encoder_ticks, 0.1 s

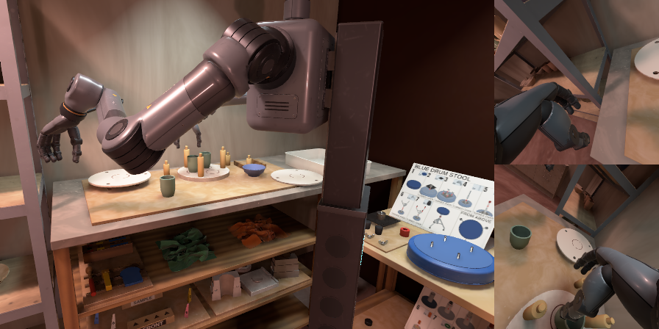R joints 27 70 -35 100 80 -49 -12, 598 -324 975, 0 -1 -100, 79 61 0, 75, tips 17 1 124, 28 93 125, 6 92 124, -17 92 121. L joints 34 36 -31 96 22 -80 49, 665 213 1021, -1 0 -100, -98 -17 1, 49, tips 17 -14 124, 27 -80 125, 6 -80 125, -16 -80 121. Torso joints 756. Base. Camera -170 816 1240, 38 -89 -25, -92 -39 2
2351,2845,1652,3182,2955,1495,1906,75,17,1,124,28,93,125,6,92,124,-17,92,121,2440,2463,1694,3139,2303,1136,2602,49,17,-14,124,27,-80,125,6,-80,125,-16,-80,121,756,0,0,2048

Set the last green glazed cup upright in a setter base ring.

2331,2833,1622,3280,2753,1502,2181,75,17,1,124,28,93,125,6,92,124,-17,92,121,2440,2463,1694,3140,2302,1136,2602,49,17,-14,124,26,-80,125,6,-80,125,-16,-80,121,756,0,0,2048
